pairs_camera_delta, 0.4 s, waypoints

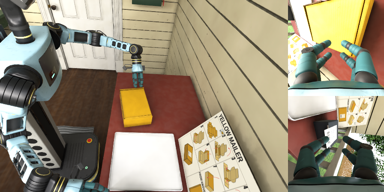R -152 368 584, 89 39 23, 43 -60 -67, 32, tips 18 -24 131, 19 24 131, -19 24 131, -19 -24 131. L -38 -70 1039, 5 98 17, -21 -16 97, 23, tips 18 20 131, 19 -19 131, -19 -19 131, -19 19 131. Base. Camera 1594, 8 -72 -69

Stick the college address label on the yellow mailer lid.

R: position x=-4 y=+4 z=-3 rotation rx=-0.5 ry=+0.6 rz=+1.2 grip=+1 index index_x=+0 index_y=+0 index_z=+0 middle middle_x=+0 middle_y=+0 middle_z=+0 ring ring_x=+0 ring_y=+0 ring_z=+0 | L: position x=+0 y=+0 z=+0 grip=+1 thumb thumb_x=+0 thumb_y=+0 thumb_z=+0 index index_x=+0 index_y=+0 index_z=+0 middle middle_x=+0 middle_y=+0 middle_z=+0 ring ring_x=+0 ring_y=+0 ring_z=+0 | base forward=+0 left=+0 turn_left=+0.0
